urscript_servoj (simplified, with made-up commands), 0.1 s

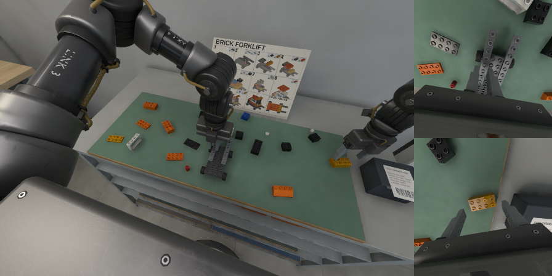R joints 104 34 -124 82 -66 15 -62, 590 -346 75, 0 0 -100, 34 -94 0, 78. L joints 109 13 -122 112 -58 8 7, 469 120 82, 0 0 -100, 2 -100 0, 16. Torso joints 774. Base. Head 19 52. Camera 122 24 584, 59 20 -78, 33 -94 0
right: servoj([1.8177, 0.5940, -2.1648, 1.4309, -1.1497, 0.2605, -1.0888])
right: rq_move(75)
left: servoj([1.9059, 0.2265, -2.1380, 1.9499, -1.0070, 0.1310, 0.1149])
left: rq_move(217)
set_torso([0.774])
set_base([0.000, 0.000, 0.0000])
set_head([0.3362, 0.9018])

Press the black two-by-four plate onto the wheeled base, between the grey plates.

right: servoj([1.8172, 0.5916, -2.1647, 1.4297, -1.1501, 0.2605, -1.0877])
left: servoj([1.9449, 0.3108, -2.1616, 1.9716, -1.0088, 0.1531, -0.0188])
left: rq_move(124)
set_base([0.000, 0.000, 0.0003])
